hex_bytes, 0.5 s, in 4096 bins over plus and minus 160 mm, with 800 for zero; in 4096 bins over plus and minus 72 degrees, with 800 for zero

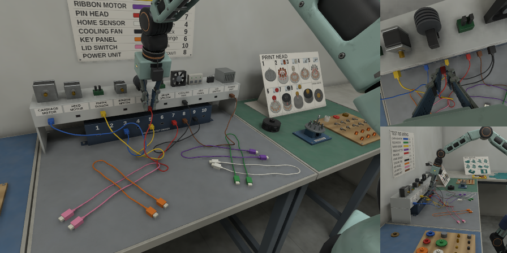R -121 316 712, -13 96 26, 89 0 45, 15. Base. Camera 1263, 3 49 87, 100 -6 0

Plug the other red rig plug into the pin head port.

89680086D800800800FFF800800800
